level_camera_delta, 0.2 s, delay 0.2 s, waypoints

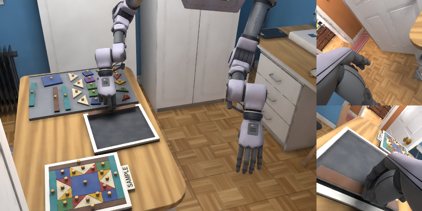R -194 843 1233, 1 100 -1, 19 -1 -98, 4, tips 15 37 124, 21 58 126, 5 54 125, -12 41 60, -27 38 54. L 299 790 852, 0 100 0, 21 0 98, 96, tips 15 12 123, 26 -105 124, 5 -106 125, -16 -106 122, -40 -102 103. Base. Camera 894, 1 56 83, 100 -1 0

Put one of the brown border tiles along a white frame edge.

R498507502498502498496t500506499i500494498m500500500r500500501l500500501 L500500500 B500501500
